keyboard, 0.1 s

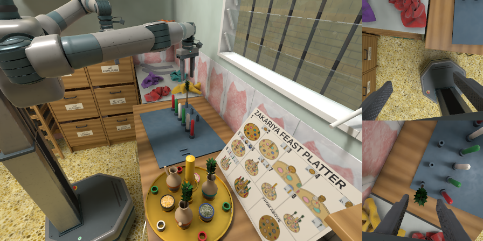R 37 405 1052, 0 100 0, -80 0 -59, 58. L -401 308 1083, 0 100 0, 51 0 -86, 128. Base. Camera 633, 0 57 82, 100 0 0

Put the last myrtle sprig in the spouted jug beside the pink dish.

R> a1 f7
